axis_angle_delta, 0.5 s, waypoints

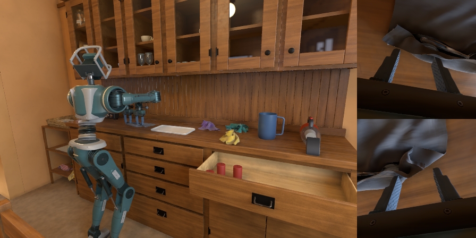R 448 -14 225, 0 0 -100, 1 -100 0, 56. L 446 142 224, 0 0 -100, 0 -100 0, 55. Base. Camera -770 -1289 599, 80 56 -20, 57 -82 -3

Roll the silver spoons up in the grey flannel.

right position: 6.2 -0.6 -1.0; rotation: 0.23 -0.97 0.06 0.1
left position: 6.3 0.5 -1.1; rotation: 0.19 -0.98 0.06 0.1
base: 0.0 0.0 0.0
